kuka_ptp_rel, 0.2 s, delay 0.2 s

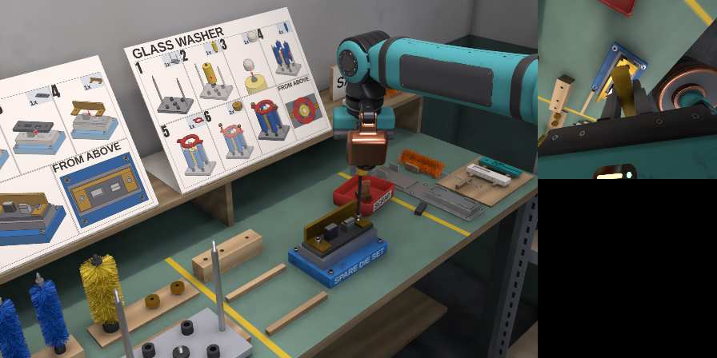R joints 3 4 92 0 83 -141, 702 -36 188, 0 0 -100, -67 -74 0, 19. Camera 18 713 749, 69 -53 -50, -62 -78 -4

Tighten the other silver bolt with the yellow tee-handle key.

PTP_REL {A1 -0.03, A2 0.01, A3 -0.01, A4 -0.06, A5 0.01, A6 23.05}
GRIP(0.5)
